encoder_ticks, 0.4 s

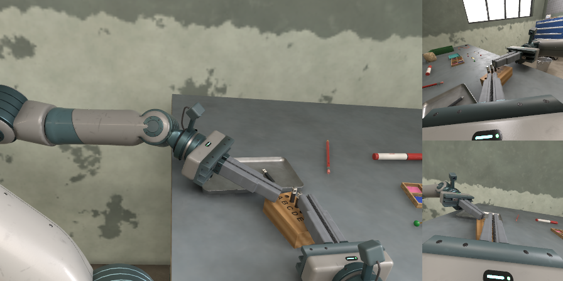R joints 35 38 4 41 -60 90 -95, 704 -459 62, 50 87 5, 87 -50 0, 5. L joints 44 -16 -50 59 55 -27 148, 694 -390 49, 41 -88 -24, -91 -42 0, 3. Torso joints 651. Camera 144 -770 493, 62 63 -47, 75 -66 10
2451,2475,2094,2514,1368,3077,966,5,2547,1860,1485,2716,2671,1744,3735,3,651

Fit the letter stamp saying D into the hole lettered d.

2454,2475,2093,2509,1367,3079,965,17,2548,1860,1484,2710,2665,1738,3738,7,651
